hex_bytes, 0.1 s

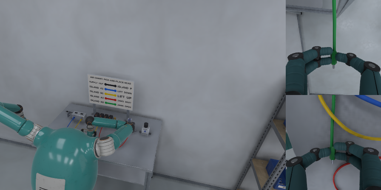R -329 1232 1215, -1 100 0, 17 1 99, 6, tips 0 -13 130, 12 9 132, -12 10 131. L -914 1233 1309, 0 100 0, -17 0 -99, 5, tips 0 12 130, 12 -9 132, -12 -10 131. Base. Camera 1258, 4 52 85, 100 -8 0

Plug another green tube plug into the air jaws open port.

80D7587A47FA8037F9FFF80080080080080080080080080080385079F7F680B84DFFF800800800800800800800800800800800800
